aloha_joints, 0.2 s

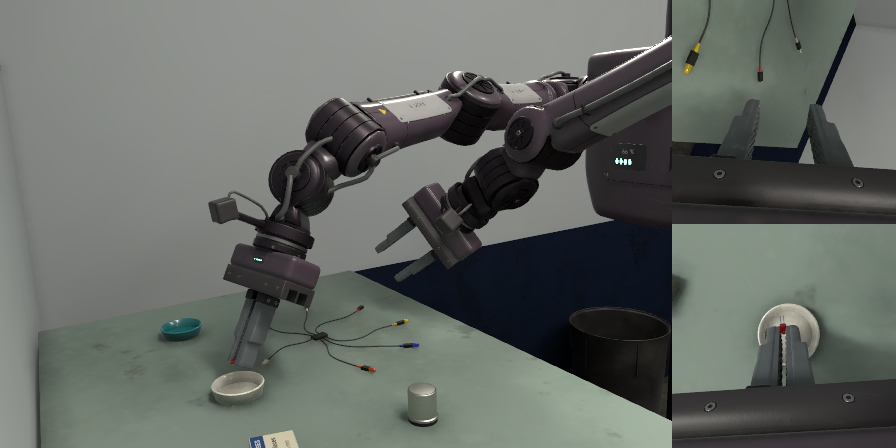R joints 95 -11 -127 19 -50 25 121, 781 -23 47, 47 13 -87, 29 -96 1, 3. L joints 113 18 -120 109 -17 -15 29, 505 -142 86, 43 -68 -60, 31 -51 80, 40. Torso joints 636. Camera 956 593 319, -43 -88 -20, -89 45 -6
[1.968, 0.313, -2.089, 1.906, -0.297, -0.269, 0.515, 0.37, 1.667, -0.192, -2.212, 0.336, -0.873, 0.434, 2.118, 0.03, 0.636]

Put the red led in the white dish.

[1.980, 0.328, -2.082, 1.923, -0.308, -0.266, 0.521, 0.37, 1.639, -0.209, -2.230, 0.298, -0.854, 0.441, 2.121, 0.00, 0.636]
